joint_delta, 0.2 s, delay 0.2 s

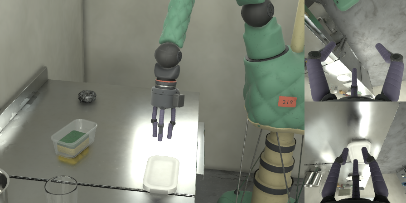R joints 35 24 26 85 -18 22 -49, 520 -481 904, 27 -1 -96, -43 90 -12, 39. L joints -31 29 10 88 -19 64 41, 493 -48 1142, 0 0 -100, 0 100 0, 102. Torso joints 285. Camera 1678 -404 1557, -90 -9 -42, -12 99 4

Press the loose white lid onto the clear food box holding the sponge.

R494502501503492502480500
